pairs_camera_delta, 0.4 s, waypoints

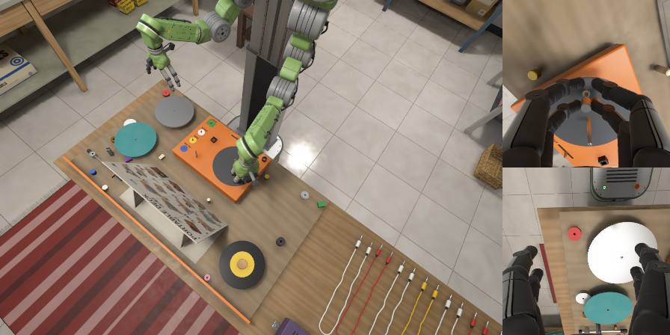R -394 -404 1213, -9 42 90, 79 59 -19, 126, tips 18 -74 147, 18 74 147, -18 74 147, -18 -74 147. L -28 41 1091, -10 43 90, -92 30 -24, 8, tips 18 14 144, 18 -10 144, -18 -14 146, -18 14 146. Base. Camera 1114, 10 -43 -90

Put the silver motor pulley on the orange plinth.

R: rotation rx=+0.0 ry=+0.1 rz=+0.0 | L: position x=+0 y=+1 z=+1 grip=-8 thumb thumb_x=+0 thumb_y=-20 thumb_z=-9 index index_x=+0 index_y=+26 index_z=-15 middle middle_x=+0 middle_y=+33 middle_z=-19 ring ring_x=+0 ring_y=-33 ring_z=-19 | base forward=+0 left=+0 turn_left=+0.0
